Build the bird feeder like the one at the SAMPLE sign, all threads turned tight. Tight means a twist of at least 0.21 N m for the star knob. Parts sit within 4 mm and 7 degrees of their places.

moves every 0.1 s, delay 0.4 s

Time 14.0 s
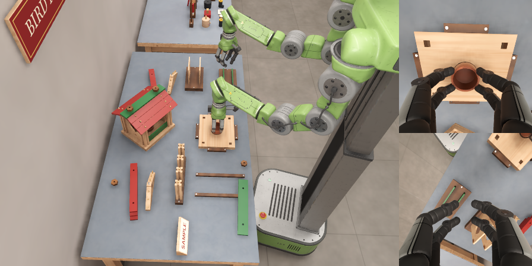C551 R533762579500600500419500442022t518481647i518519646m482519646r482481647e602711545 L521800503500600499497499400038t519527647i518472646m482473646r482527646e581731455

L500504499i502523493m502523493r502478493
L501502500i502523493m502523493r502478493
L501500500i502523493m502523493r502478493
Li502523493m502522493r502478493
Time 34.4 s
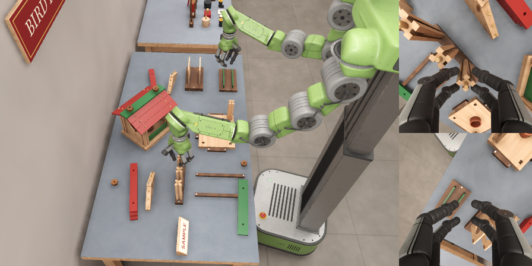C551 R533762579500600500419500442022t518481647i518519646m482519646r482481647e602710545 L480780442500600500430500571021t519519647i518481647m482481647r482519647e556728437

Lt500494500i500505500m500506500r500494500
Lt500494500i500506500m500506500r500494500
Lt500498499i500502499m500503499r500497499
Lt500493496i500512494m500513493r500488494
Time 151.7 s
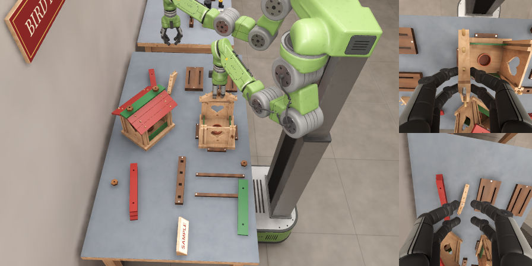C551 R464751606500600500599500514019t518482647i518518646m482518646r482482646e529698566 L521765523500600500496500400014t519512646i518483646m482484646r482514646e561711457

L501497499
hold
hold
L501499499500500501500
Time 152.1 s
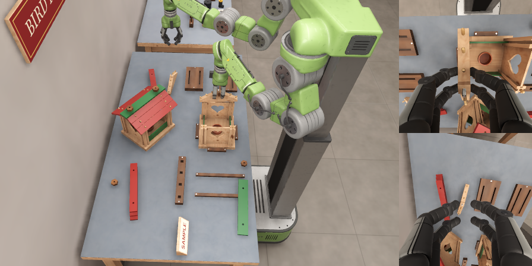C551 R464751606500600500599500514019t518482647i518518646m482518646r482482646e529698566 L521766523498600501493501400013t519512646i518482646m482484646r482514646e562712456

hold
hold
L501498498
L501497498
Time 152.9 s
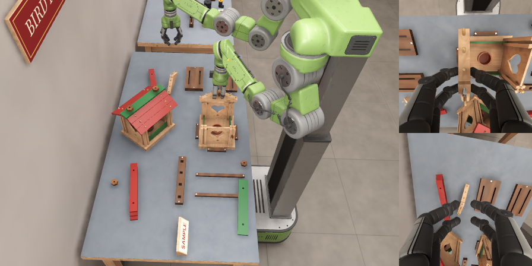C551 R464751606500600500599500514019t518482647i518518646m482518646r482482646e529698566 L521765523498600501493500400014t519513646i518483646m482484646r482514646e562711456

hold
hold
hold
hold
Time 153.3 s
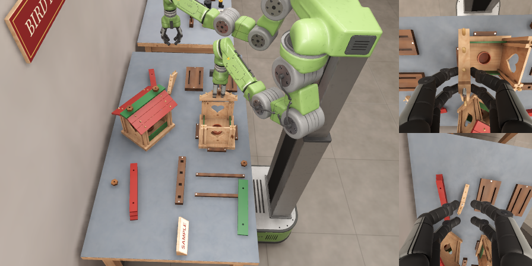C551 R464751606500600500599500514019t518482647i518518646m482518646r482482646e529698566 L521763523498600501493500400014t519513646i518483646m482484646r482514646e562710456

L501499499
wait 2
L501500499499500501500
L502501499499501503500
L502503499500501503500
L502504499
L501504499
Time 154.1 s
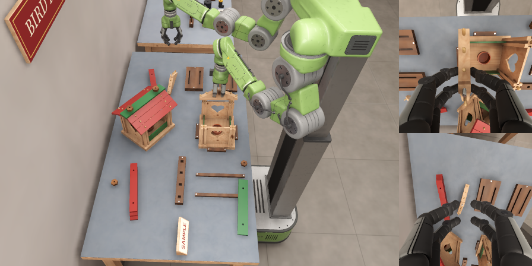C551 R464751606500600500599500514019t518482647i518518646m482518646r482482646e529698566 L521763523498600500493500400014t519513646i518483646m482484646r482514646e562710456

L501504500
L501504499
L501504499
L501504499
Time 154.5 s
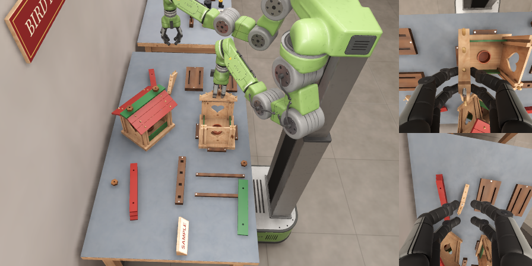C551 R464751606500600500599500514019t518482647i518518646m482518646r482482646e529698566 L522764523495600500492499400014t519513646i518483646m482484646r482514646e562711456

L501504499
L501503499
Lt499484493i501526487m501525488
hold
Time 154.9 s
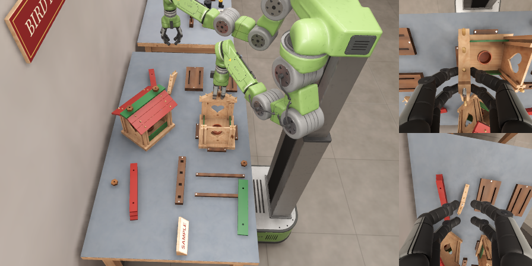C551 R464751606500600500599500514019t518482647i518518646m482518646r482482646e529698566 L521766523495600500492499400014t519513646i518483646m482484646r482514646e562712456

hold
Lt500491497i500514495m500513495r500487495
Lt501500500i500500501m500501500r500499500
Lt500501500i500499500m500499500r500501500
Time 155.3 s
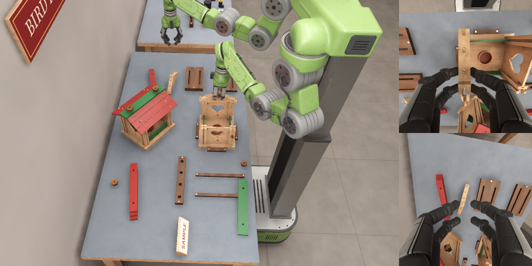C551 R464751606500600500599500514019t518482647i518518646m482518646r482482646e529698566 L521767523495600500492499400014t518513646i518483646m482484646r482514646e562713456

L501501498t500501500i500498500m500499500r500501500
Lt500501499i500498499m500498499r500502499
L501500499t500502500i500498500m500498500r500502500
Lt500508500i500493500m500493500r500507500
Lt500508500i500494500m500495500
Li500497500m500496500
Li500501500
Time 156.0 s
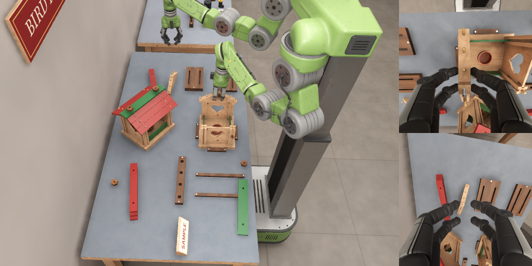C551 R464751606500600500599500514019t518482647i518518646m482518646r482482646e529698566 L521768523495600500492499400019t518515647i518480646m482482646r482517646e562713456

hold
L501499499
hold
hold
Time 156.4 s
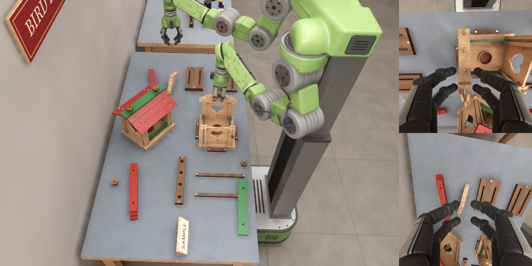C551 R464751606500600500599500514019t518482647i518518646m482518646r482482646e529698566 L521768523495600500492499400032t518523646i518475646m482477646r482523646e562713456

Rt500497500i500503501m500503500r500497500 L502493499
Rt500493500i500508501m500507500r500493500 L501486499
Rm500507500 L500478498
Ri500505500 L497473496500499500500e497492503
L488471491500497500500e495494503
L478473483500495500500e492495502
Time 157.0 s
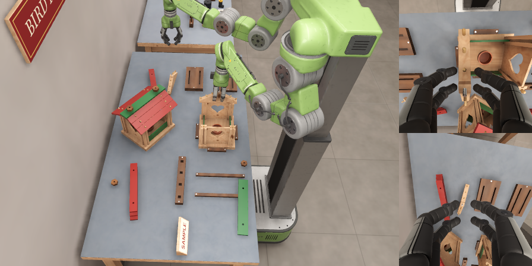C551 R464751606500600500599500514020t518482647i518518646m482518646r482481646e529698566 L522767523495600500492500400031t518524646i518476646m482476646r482524646e562712456

L466479473500492500500e490497499
L459486465500489500500e488497497
L456491457500486500500e488497494
L457495452499484500500e488498492
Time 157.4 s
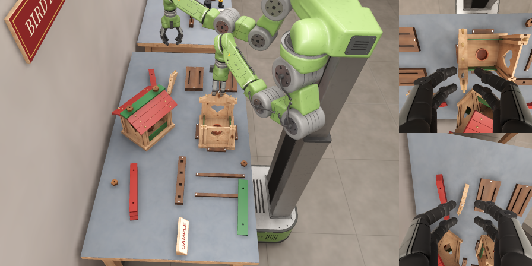C551 R464751606500600500599500514033t518475647i518525647m482525646r482475646e529698566 L519756521495600500494500400031t518524646i518476646m482476646r482524646e561709456

L460498449499482500500
L464499447500481500500
L468499444500480501500
L472499441499479501500
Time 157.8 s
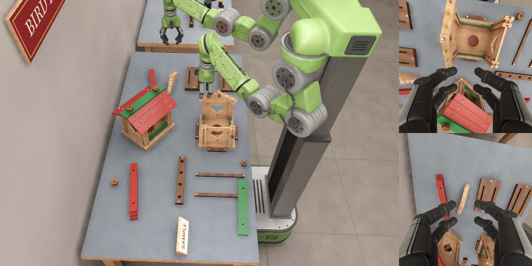C551 R464751606500600500599500514034t518475647i518525647m482525646r482475646e529698566 L502749507495600500510500400031t518524646i518476646m482476646r482524646e557708454

L476499439499478500500
Re499499500 L480499437500477500500e492502487
L486500436500477501500
L490500435499476500500
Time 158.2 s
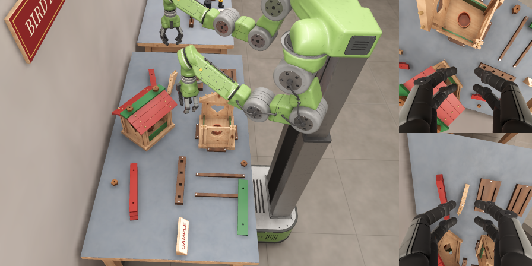C551 R464751606500600500599500514034t518475647i518525647m482525646r482475646e529698566 L485748485496600499537500407031t518524646i518476646m482476646r482524646e553707450

L495499435499476500500
L499499434499476500500
L504500434500475500500
L509500435500475500500
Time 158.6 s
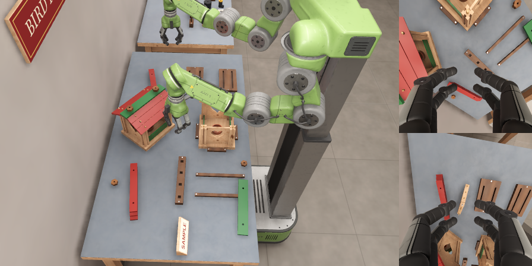C551 R464751606500600500599500514034t518475647i518525647m482525646r482475646e529698566 L475748458497600499566501425031t518524646i518476646m482476646r482524646e550707444

L514500436499476500500
L518500437499476500500
L523500438500476500500
L527499439500477500500
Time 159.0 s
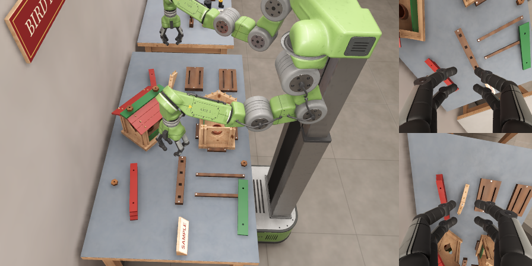C551 R464751606500600500599500514034t518475647i518525647m482525646r482475646e529698566 L474748430499600498589500454031t518524646i518476646m482476646r482524646e549705437

L532500442499478500500
L535500445499479500500
L539500448500479500500
L543500450500480500500
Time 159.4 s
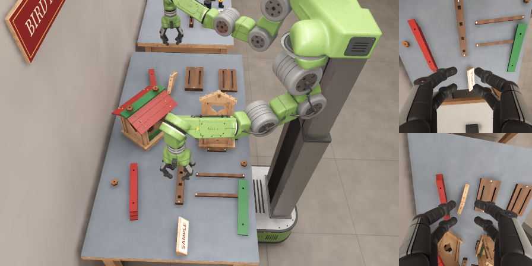C551 R464751606500600500599500514034t518475647i518525647m482525646r482475646e529698566 L481748402500600499599500488031t518524646i518476646m482476646r482524646e551704431

L547502454499482500500
L550504457499484500500
L551509462499485500500
L549515467500487499500
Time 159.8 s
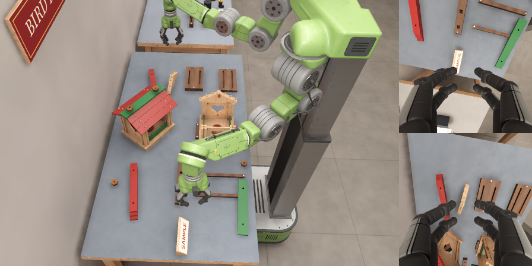C551 R464751606500600500599500514034t518475647i518525647m482525646r482475646e529698566 L495748378500600500598500521031t518524646i518476646m482476646r482524646e554703425

L542521475500490499500
L532524483499493500500
L520522490
L510516496499499499500
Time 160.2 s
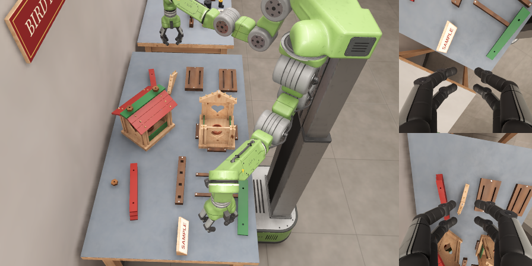C551 R464750606500600500599500514034t518475647i518525647m482525646r482475646e529698566 L516750359499600500590501545031t518524646i518476646m482476646r482524646e559704421

L504508499
hold
hold
hold
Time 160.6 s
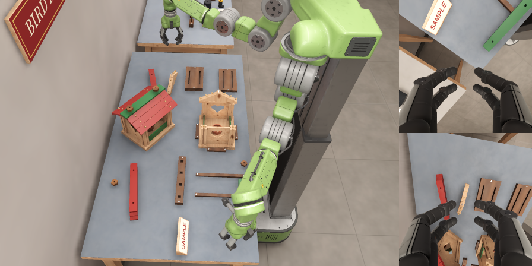C551 R464750606500600500599500514034t518475647i518525647m482525646r482475646e529698566 L530759350499600500584501554031t518524646i518476646m482476646r482524646e562708419

L501500500
hold
R502499500 L500501501
hold
hold
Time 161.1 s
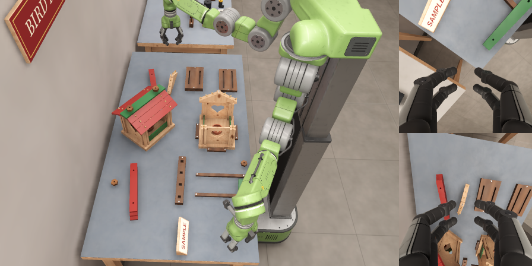C551 R464750606500600500599500514034t518475647i518525647m482525646r482475646e529698566 L531761350500600499584500554031t518524646i518476646m482476646r482524646e563709419

hold
B500497501
R501499500 B500490506
B500479513
B501468519
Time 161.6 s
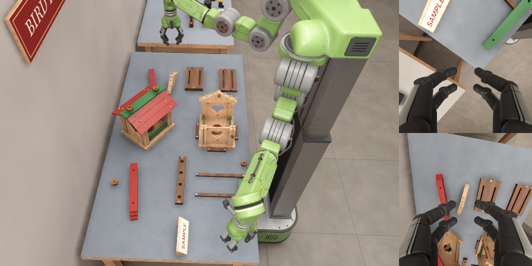C551 R464750606500600500599500514034t518475647i518525647m482525646r482475646e530698566 L531762350500600499584500554031t518524646i518476646m482476646r482524646e563710420

B502458524
B502450528
B502445531
L501499501 B502442533
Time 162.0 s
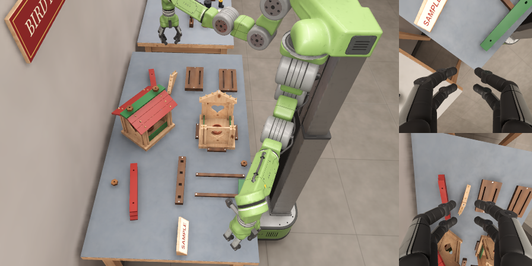C551 R461750607500600500599500517034t518475647i518525647m482525646r482475646e528697569 L534763353500600500583500556031t518524646i518476646m482476646r482524646e564710423

B502442534
B502444534
B502448531
B502453527
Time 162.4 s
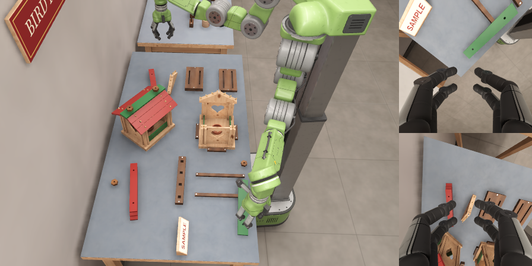C551 R450751619500600500597500525034t518475647i518525647m482525646r482475646e521697585 L546762373500600499577501563031t518524646i518476646m482476646r482524646e569710443

B502460523
B501470518
B500481511
B500492505
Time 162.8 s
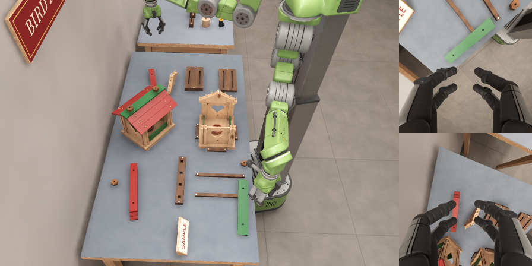C551 R437750629500600499594500535034t518475647i518525647m482525646r482475646e511697601 L557762393500600499571501571031t518524646i518476646m482476646r482524646e573710465

hold
hold
hold
hold
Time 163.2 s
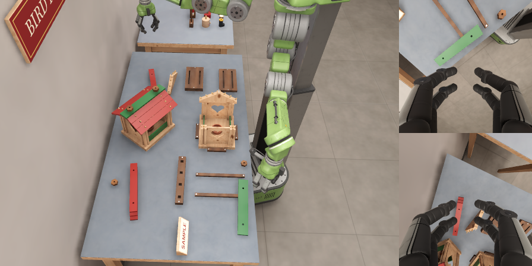C551 R430751634500600499592500539034t518475647i518525647m482525646r482475646e505697610 L561761404500600499567501574031t518524646i518476646m482476646r482524646e574710477

hold
hold
hold
hold
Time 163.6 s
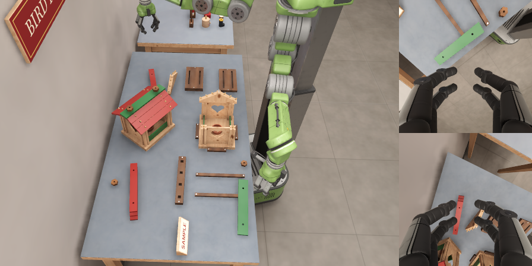C551 R431750631500600500592500539034t518475647i518525647m482525646r482475646e504697610 L562762401500600500567500574031t518524646i518476646m482476646r482524646e574710477

hold
R505502495500501500500
R509506490500503500500
R515513482500506500500
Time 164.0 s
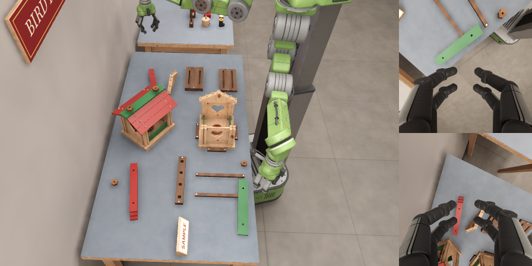C551 R431751633500600499592500539034t518475647i518525647m482525646r482475646e504697610 L561761403500600499567501574031t518524646i518476646m482476646r482524646e574710478

R521519473500509500500
R528526464500513500500
R533530459500517500500
R535532456500520500500
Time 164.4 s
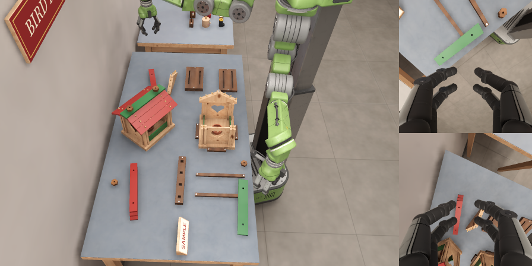C551 R433752629500600500593500536034t518475647i518525647m482525646r482475646e506699609 L561762402500600499567500574031t518524646i518476646m482476646r482524646e574710478

R534533456500520500500
R532536459500518499500
R530537462499516499500
R524535470499513500500
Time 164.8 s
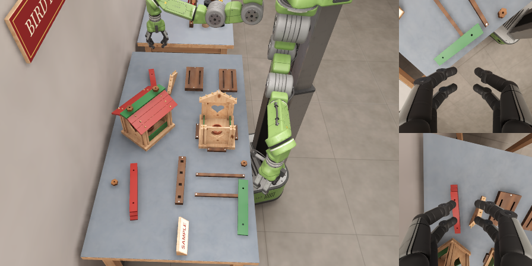C551 R445764613499600500599501515034t518475647i518525647m482525646r482475646e519710602 L561762402500600499567500574031t518524646i518476646m482476646r482524646e574710478

R517532479499509500500
R510525489
R505515496499501500500
R502507499
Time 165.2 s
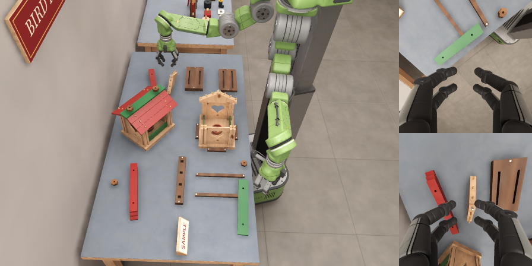C551 R458780595500600501599500489034t518475647i518525647m482525646r482475646e534721595 L561762402500600499567500574031t518524646i518476646m482476646r482524646e574710478

hold
hold
hold
R500499501
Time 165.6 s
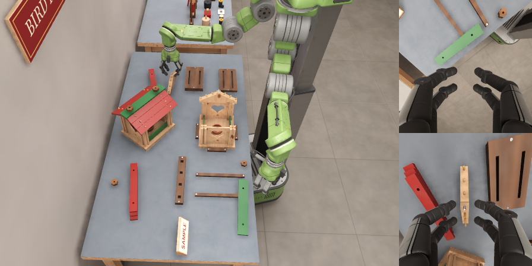C551 R462789590500600500598500483034t518475647i518525647m482525646r482475646e539725594 L561762402500600500567500574031t518524646i518476646m482476646r482524646e574710478

R500500501e499494500 Le500495501
R500503502
R500507503
R501514503500501500500
R501519502
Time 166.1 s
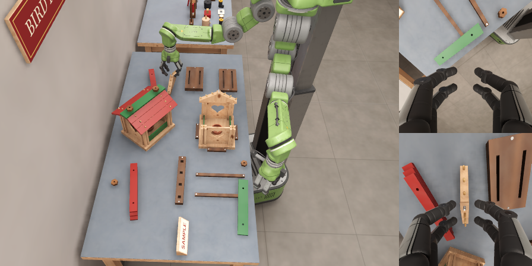C551 R462790590500600500599500483034t518475647i518525647m482525646r482475646e539726594 L561762402500600499567500574031t518524646i518476646m482476646r482524646e574710478

R500522501
R501521501
R501516501
R501510501
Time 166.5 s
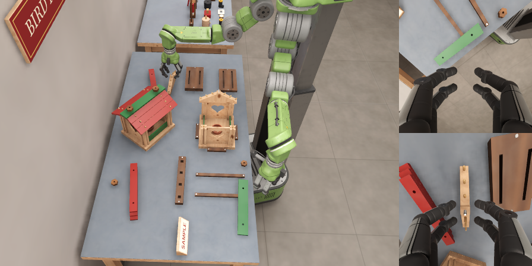C551 R462794591500600500598500482034t518475647i518525647m482525646r482475646e538725594 L561762402500600500567500574031t518524646i518476646m482476646r482524646e574708478

hold
hold
hold
hold
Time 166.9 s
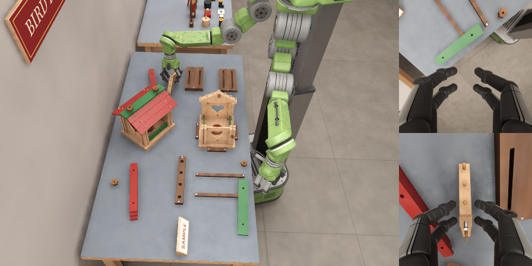C551 R462802591500600500598500482034t518475647i518525647m482525646r482475646e538727594 L561762402500600499567500574031t518524646i518476646m482476646r482524646e574708478

hold
hold
R500500501
hold
R500500501
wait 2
Rt500503500i500497500m500497500r500502500
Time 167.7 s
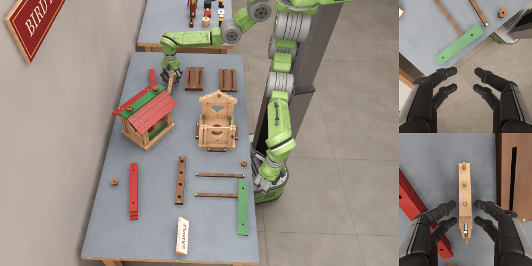C551 R461803591500600500598500482034t518475647i518525647m482525646r482475646e538728594 L561762402500600499567500574031t518524646i518476646m482476646r482524646e574708478

Rt500505500i500495500m500495500r500505500
Rt500505500i500495500
Rt500505500i500495500m500495500r500505500
Rt500505500i500495500m500495500r500505500
Rt500505500i500495500m500495500r500505500
Rt500505500i500494500m500495500r500505500
Rt500501500i500499500m500500499r500505500
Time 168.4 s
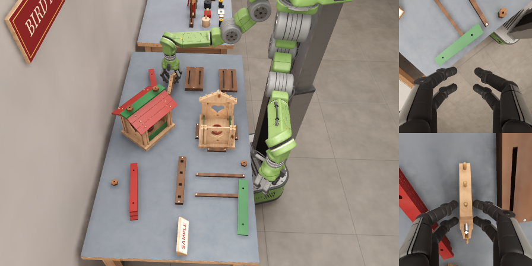C551 R461803591500600500598500482025t518479647i518521647m482521646r482478646e537728594 L561762402500600499567500574031t518524646i518476646m482476646r482524646e574708478

Rt500504498i500493497m500495498r500505498
R501500501t500511495i500483493m500484494r500514494
Rt500518492i500474488m500475489r500523489
Rt500519491i500473487m500474488r500524488
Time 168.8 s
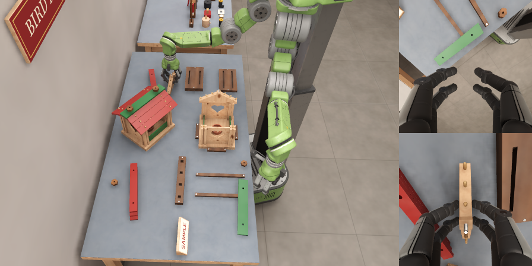C551 R461803591500600500598500482017t518484647i518517647m482517647r482483647e537728594 L561762402500600499567500574031t518524646i518476646m482476646r482524646e574708478

hold
Rr500524488
hold
hold
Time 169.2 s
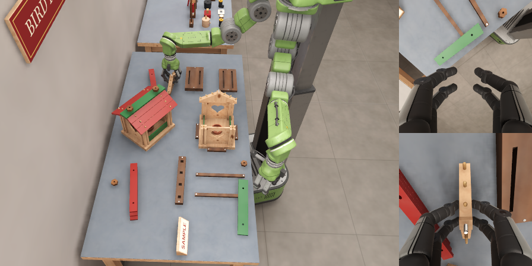C551 R461803591500600500598500482014t518485646i518516647m482516646r482485646e537728594 L561762402500600499567500574031t518524646i518476646m482476646r482524646e574708478

R501495501
R501488501
R500475501
R501463500
R501451500
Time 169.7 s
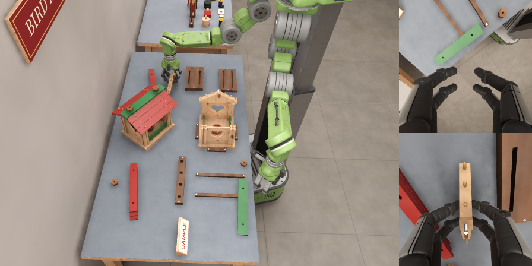C551 R461803591500600500598500482014t518486646i518516646m482515646r482485646e537728594 L561762402500600499567500574031t518524646i518476646m482476646r482524646e574708478

R501443500
R500438499
R500438496500499499500
R499441487500497499500
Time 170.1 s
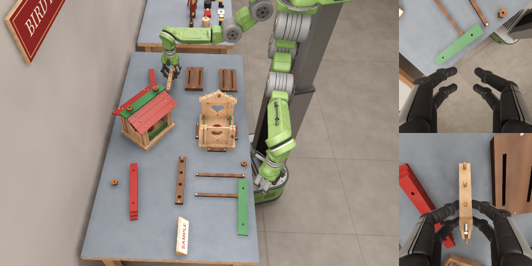C551 R461793591500600500598500482014t518486646i518516646m482515646r482485646e539725594 L561762402500600499567500574031t518524646i518476646m482476646r482524646e574708478

R499447477500495499500
R501458464500491499500
R503467452500486500500
R506479444500482500500
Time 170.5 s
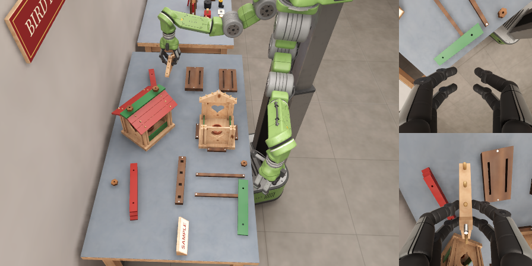C551 R461768590499600500598501483014t518486646i518516646m482515646r482485646e538717594 L561762402500600499567500574031t518524646i518476646m482476646r482524646e574708478

R510488440500479499500
R514494439499475499500
R517498439499472500500
R521500440499471500500
